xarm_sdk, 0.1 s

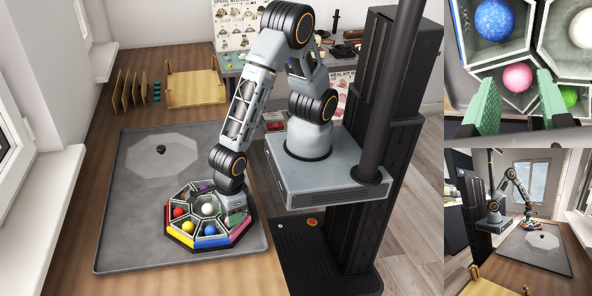R 351 237 57, 0 0 -100, 27 -96 0, 40. Base. Camera 419 869 753, -7 -80 -59, -99 12 -5
arm.set_servo_cartesian([351.3, 236.5, 57.3, 179.9, 0.0, 15.9])
arm.set_gripper_position(364)
base.move(0.0, 0.0, 0.0)

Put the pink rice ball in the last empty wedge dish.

arm.set_servo_cartesian([353.2, 234.1, 86.2, 180.0, -0.1, 15.9])
